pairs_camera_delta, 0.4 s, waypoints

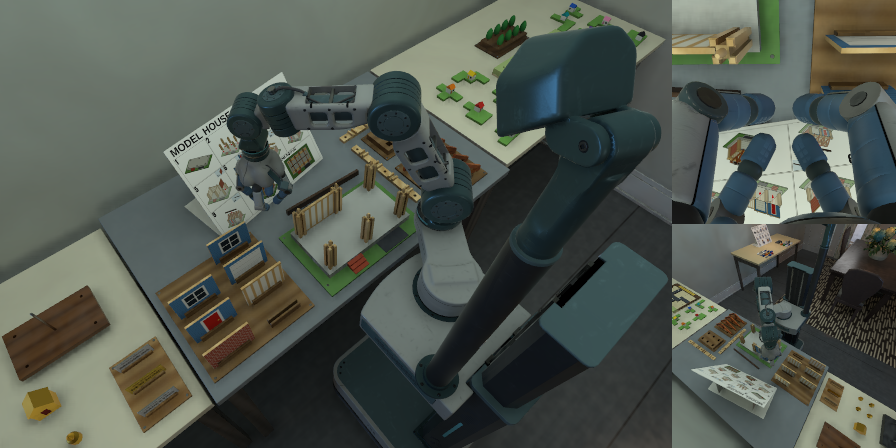R -172 -65 1041, 1 57 82, -100 -7 6, 27, tips 0 -23 157, 23 0 157, 0 23 157, -23 0 157. Base. Camera 1819, 0 -57 -82

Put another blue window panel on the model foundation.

position x=-109 y=+74 z=+30 rotation rx=+0.0 ry=-0.6 rz=-0.2 grip=-1 thumb thumb_x=+0 thumb_y=+0 thumb_z=+0 index index_x=+0 index_y=+0 index_z=+0 middle middle_x=+0 middle_y=-1 middle_z=+0 ring ring_x=+0 ring_y=+0 ring_z=+0 | base forward=+0 left=+0 turn_left=+0.0
